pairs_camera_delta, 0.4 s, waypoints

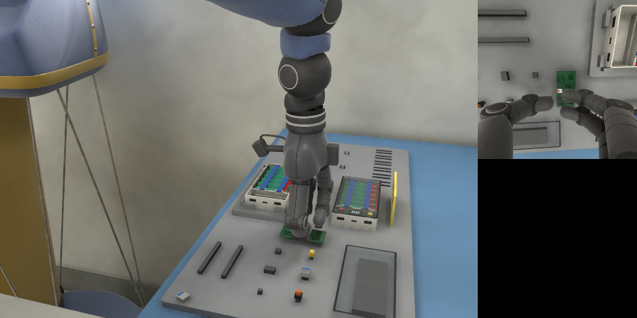R 115 116 792, 7 92 38, 38 -38 84, 11, tips 0 -18 158, 15 16 160, -15 16 160. Base. Camera 433, 0 -93 -36

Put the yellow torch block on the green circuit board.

position x=+10 y=+8 z=-44 rotation rx=-1.9 ry=-7.6 rz=+1.0 grip=+1 thumb thumb_x=+0 thumb_y=+0 thumb_z=+0 index index_x=+0 index_y=+0 index_z=+0 middle middle_x=+0 middle_y=+0 middle_z=+0 | base forward=+0 left=+0 turn_left=+0.0
